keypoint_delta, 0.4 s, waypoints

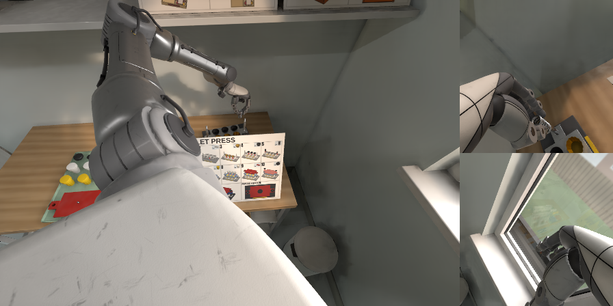R 543 110 -16, 0 100 0, 84 0 54, 104, tips 9 -10 133, 25 112 135, 7 113 135, -11 113 131. L 50 605 709, 0 100 -1, -97 0 -26, 10, tips 16 -36 134, 26 -63 136, 6 -63 135, -12 -47 60. Base. Head 58 53. Camera 789, 0 80 60, 100 0 0

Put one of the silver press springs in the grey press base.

R500500499500500501500500501r500500500 L525540526509499504489499498t500490497i499505498m500505498r500501500 B500500500
